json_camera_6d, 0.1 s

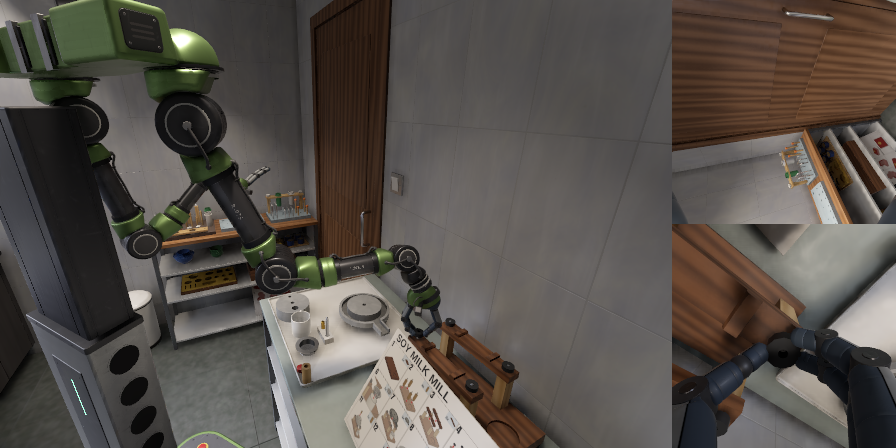R 242 313 923, -3 94 35, -94 -15 31, 19, tips 0 -21 144, 12 14 145, -12 16 145. L -299 -126 1298, 67 6 74, -25 96 15, 126, tips 0 103 127, 12 -102 129, -12 -102 129. Base. Camera 805, -1 -93 -36
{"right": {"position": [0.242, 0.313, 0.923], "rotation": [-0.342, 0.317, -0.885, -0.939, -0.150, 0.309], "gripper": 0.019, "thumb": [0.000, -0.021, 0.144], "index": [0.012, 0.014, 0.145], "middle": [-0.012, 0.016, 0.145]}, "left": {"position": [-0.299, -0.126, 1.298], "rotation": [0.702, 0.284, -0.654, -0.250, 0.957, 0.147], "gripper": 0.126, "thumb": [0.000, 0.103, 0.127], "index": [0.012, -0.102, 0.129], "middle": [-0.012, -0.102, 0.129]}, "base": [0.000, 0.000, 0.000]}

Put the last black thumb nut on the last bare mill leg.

{"right": {"position": [0.243, 0.318, 0.925], "rotation": [-0.342, 0.318, -0.884, -0.939, -0.149, 0.309], "gripper": 0.003, "thumb": [0.000, 0.000, 0.136], "index": [0.012, -0.002, 0.138], "middle": [-0.012, -0.004, 0.136]}, "left": {"position": [-0.299, -0.126, 1.298], "rotation": [0.702, 0.283, -0.654, -0.249, 0.957, 0.147], "gripper": 0.126, "thumb": [0.000, 0.103, 0.127], "index": [0.012, -0.102, 0.129], "middle": [-0.012, -0.102, 0.129]}, "base": [0.000, 0.000, 0.000]}
